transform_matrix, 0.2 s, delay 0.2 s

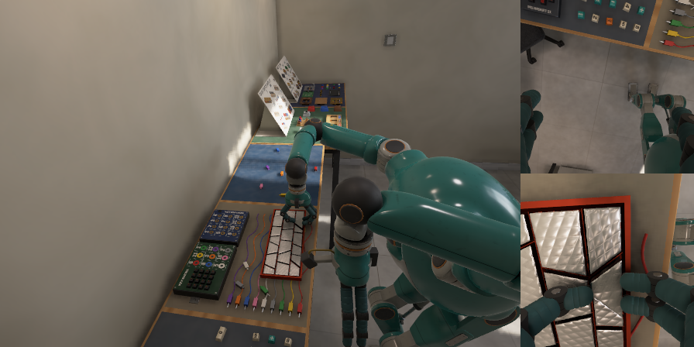R 434 -139 19, -3 0 -100, -99 12 2, 23, tips 0 -21 129, 12 19 130, -12 19 130. L 368 378 266, 0 0 -100, 0 -100 0, 126, tips 0 75 145, 12 -74 147, -12 -74 147. Base. Camera 468 758 786, 9 -85 -52, -100 -5 -8
right matrix: -0.120 -0.992 -0.025 0.434 -0.993 0.120 -0.002 -0.139 0.005 0.025 -1.000 0.019; gripper: 0.023; thumb: 0.000 -0.021 0.129; index: 0.012 0.019 0.130; middle: -0.012 0.019 0.130
left matrix: 1.000 -0.001 0.000 0.368 -0.001 -1.000 0.000 0.378 0.000 0.000 -1.000 0.266; gripper: 0.126; thumb: 0.000 0.075 0.145; index: 0.012 -0.074 0.147; middle: -0.012 -0.074 0.147
base: 0.000 0.000 0.000

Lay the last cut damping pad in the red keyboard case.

right matrix: -0.120 -0.992 -0.026 0.434 -0.993 0.120 -0.001 -0.139 0.005 0.025 -1.000 0.017; gripper: 0.029; thumb: 0.000 -0.024 0.130; index: 0.012 0.022 0.131; middle: -0.012 0.022 0.130
